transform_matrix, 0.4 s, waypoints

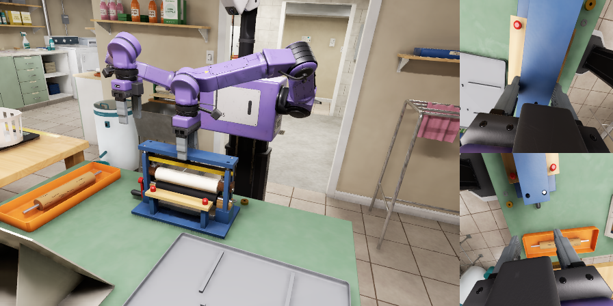R 486 -232 307, 0 0 -100, 100 6 0, 60. L 486 -22 229, 0 0 -100, -100 -5 0, 56. Base. Camera 1193 381 586, -86 -32 -40, -37 93 6
right matrix: -0.061 0.998 -0.001 0.486 0.998 0.061 -0.001 -0.232 -0.001 -0.001 -1.000 0.307; gripper: 0.060
left matrix: 0.050 -0.999 -0.003 0.486 -0.999 -0.050 0.000 -0.022 0.000 0.003 -1.000 0.229; gripper: 0.056
base: 0.000 0.000 0.000

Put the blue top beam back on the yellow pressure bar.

right matrix: -0.061 0.998 0.002 0.485 0.998 0.061 -0.001 -0.231 -0.001 0.002 -1.000 0.307
left matrix: 0.044 -0.999 -0.001 0.486 -0.999 -0.044 -0.001 -0.022 0.001 0.001 -1.000 0.221; gripper: 0.046
